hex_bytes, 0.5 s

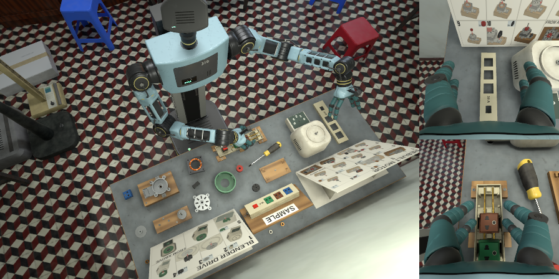R 183 1196 448, 61 74 27, 41 0 -91, 48, tips 19 -32 131, 19 32 131, -19 33 131, -19 -32 131. L 632 1086 541, 26 74 -62, -92 0 -39, 112, tips 19 66 131, 19 -66 131, -19 -66 131, -19 66 131. Base. Camera 2043, -1 94 34, 100 1 0

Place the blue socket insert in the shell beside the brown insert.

95D8BB5326FD7FC9278948007E98008008117FF8008127FF8007EB7FF800800800800800800000800800800800800800800800800800800800800800800
